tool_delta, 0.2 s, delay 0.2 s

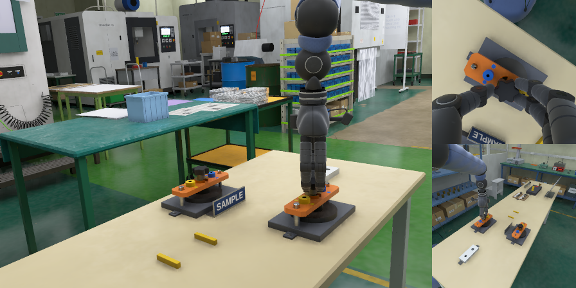R 206 318 868, 0 100 0, -22 0 -97, 33, tips 0 -27 176, 15 28 177, -15 29 178. Base. Camera 417, -1 25 97, 100 6 0

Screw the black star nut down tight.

R502501499500500584485t500511496i500491497m500489497
